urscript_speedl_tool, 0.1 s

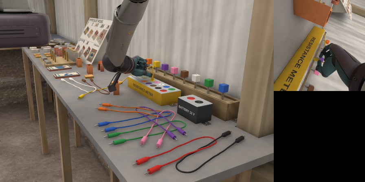R 64 279 1083, 90 36 26, -29 2 96, 3, tips 16 36 105, 18 62 107, 6 45 63, -10 44 55, -22 42 51. Base. Camera 352, 0 31 95, 100 -1 0

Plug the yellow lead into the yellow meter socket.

speedl(in_tool([-0.086, -0.067, -0.117, -0.48, 0.88, -0.27]), a=5)
rq_move(228)
set_thumb([0.000, 0.000, 0.000])
set_index([0.000, 0.000, 0.000])
set_middle([0.000, 0.000, 0.015])
set_ring([0.000, -0.006, 0.012])
set_little([0.000, -0.001, 0.011])
set_base([0.000, 0.000, 0.00])
